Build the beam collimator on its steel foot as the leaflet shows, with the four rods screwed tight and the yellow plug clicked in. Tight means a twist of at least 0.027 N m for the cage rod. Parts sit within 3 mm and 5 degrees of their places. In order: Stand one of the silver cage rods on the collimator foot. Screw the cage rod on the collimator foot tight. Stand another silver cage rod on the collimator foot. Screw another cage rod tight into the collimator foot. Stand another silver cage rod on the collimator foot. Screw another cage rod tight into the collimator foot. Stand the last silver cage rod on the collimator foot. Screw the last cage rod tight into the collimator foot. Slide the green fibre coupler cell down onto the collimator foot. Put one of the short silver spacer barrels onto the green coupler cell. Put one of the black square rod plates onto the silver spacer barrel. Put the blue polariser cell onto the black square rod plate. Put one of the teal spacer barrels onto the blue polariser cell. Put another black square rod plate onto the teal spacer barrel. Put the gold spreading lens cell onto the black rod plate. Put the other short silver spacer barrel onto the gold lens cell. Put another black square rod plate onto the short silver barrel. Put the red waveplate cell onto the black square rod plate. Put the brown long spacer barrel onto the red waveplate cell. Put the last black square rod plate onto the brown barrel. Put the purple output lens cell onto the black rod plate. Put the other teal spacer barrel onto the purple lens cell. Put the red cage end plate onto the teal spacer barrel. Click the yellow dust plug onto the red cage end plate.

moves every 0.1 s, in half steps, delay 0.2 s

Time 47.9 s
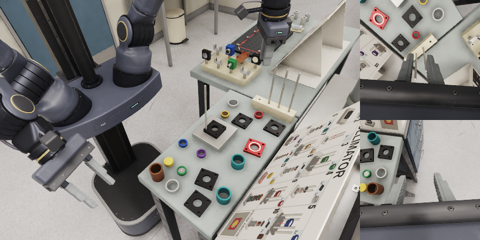C546 R448615309557577470454500411048e370519367 L554602403499600500489500599022e495528452

L532504518500428500500
L522504514501444498500e513510495
L513500510501464498500
L508500506498478499500
L503500503
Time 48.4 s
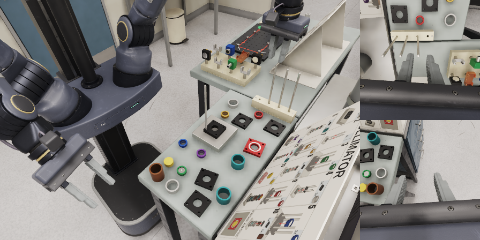C546 R448615309557577470454500411048e370519367 L562604407499600500432499573022e498531449

L499500502500498500500
L497498501
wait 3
L497498501
hold
hold
L498510499
L498526499
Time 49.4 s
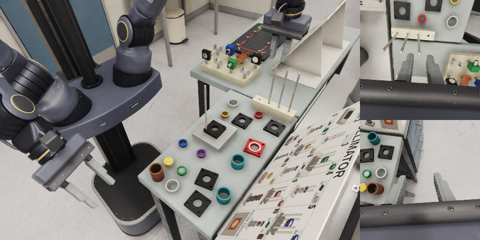C546 R448615309557577470454500411048e370519367 L564604407500600500425500566022e498531448

L498542499
L501546498
L501544498
L501534498
L500524500
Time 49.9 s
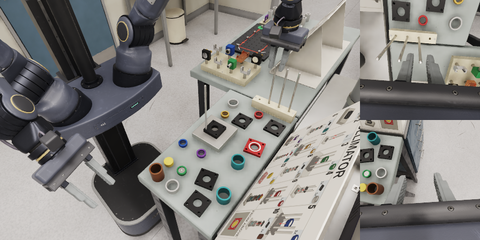C546 R448615309557577470454500411048e370519367 L564613406499600500425500566022e500533447

L497514501
L497506501
hold
hold
L499498502500500500493
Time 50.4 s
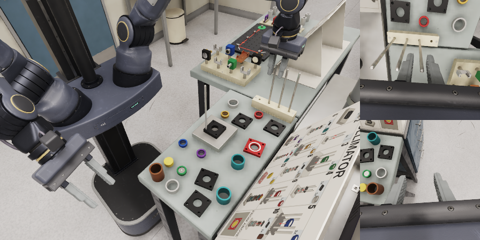C546 R448615309557577470454500411048e370519367 L564618406500600500425500566022e501534446

hold
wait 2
L497498501500500500494
hold
L497498501500500500497
hold
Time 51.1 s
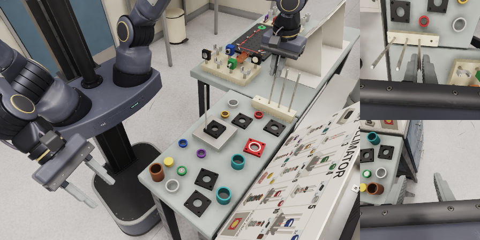C546 R448615309557577470454500411048e370519367 L564618406499600500425500566008e501534446

hold
hold
L497498501500500500497
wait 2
L497480501
L497458501
L494436500500498500500
L482426490500494500500
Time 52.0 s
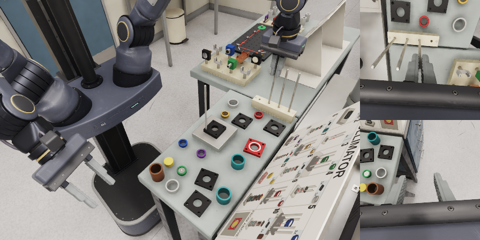C546 R448615309557577470454500411048e370519367 L564617406500600500425500566005e501534446

L454446470500482500500
L427476452500472500500
L413492444500468500500
L411496443500468500500
L409498442500466500500
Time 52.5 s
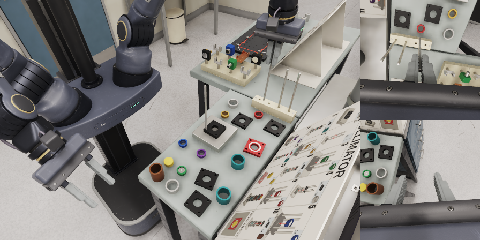C546 R448615309557577470454500411048e370519367 L555603400500600500418500557005e494529447

L409496442500466500500
L411496443500466500500
L413498444500468500500
L418498448499470502500
L428500454499472502500
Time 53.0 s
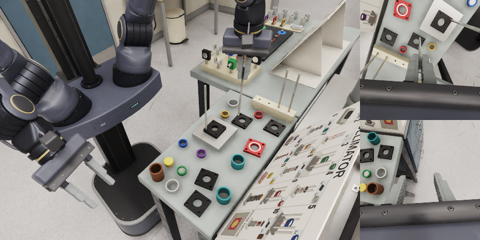C546 R448615309557577470454500411048e370519367 L531603385500600500404500529005e484524444

L448512469500480500500
L467524480500488500500
L484524491
L494518500
L498508504
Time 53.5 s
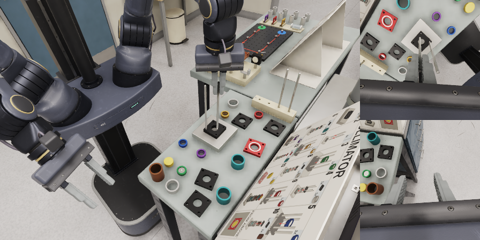C546 R448615309557577470454500411048e370519367 L515605374500600500400500508005e478523439

hold
hold
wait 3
L501500503
hold
hold
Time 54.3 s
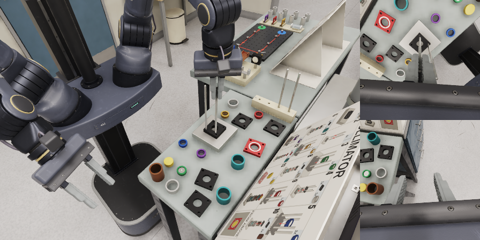C546 R448615309557577470454500411048e370519367 L514608374500600500400500507005e478523438

hold
L497500501
L498502499
L500504500
L500504500
hold
L499500502
